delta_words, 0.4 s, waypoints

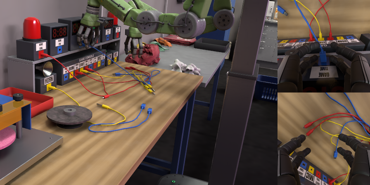R 1 356 1704, 2 100 1, 44 0 -90, 75, tips 18 -49 147, 18 42 147, -18 42 147, -18 -42 147. L -222 284 1486, -14 99 7, -45 0 -89, 23, tips 19 22 146, 18 -17 145, -18 -22 146, -18 22 146. Base. Camera 461, 3 32 95, 100 -9 0

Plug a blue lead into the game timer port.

R left 45 down 50 near 79 cw 5 close 29t500514500i500481500m500481500r500519500 L right 1 down 1 tipaway 0 open 15t500499500i500484503m500501500r500499500 B500500500
